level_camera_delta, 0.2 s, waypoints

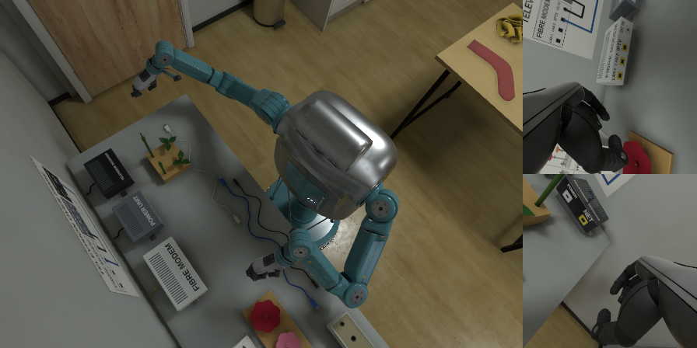R -400 1241 850, -19 96 18, -78 -4 -62, 16, tips 17 25 107, 17 69 108, 6 44 74. L 81 1231 125, 4 91 -42, 99 1 12, 16, tips 17 -25 106, 17 -69 107, 6 -44 74. Base. Camera 2182, 5 93 38, 100 -6 0

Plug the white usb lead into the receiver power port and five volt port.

R500500500500500500500t501500500i500500499m500500500 L500499501501500500501t500501500i500500500m500500500 B501550504
